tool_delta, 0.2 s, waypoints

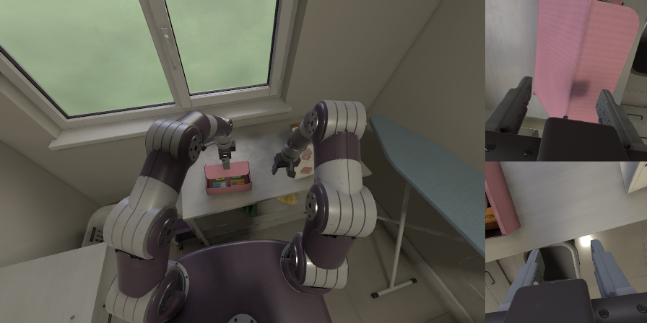R 180 661 466, -8 99 11, 99 7 13, 60. L -78 617 505, -2 99 15, 12 15 -98, 82. Base. Camera 841, 0 78 62, 100 0 0

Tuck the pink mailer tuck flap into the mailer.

R500500500 L502508500500500498500 B500500500
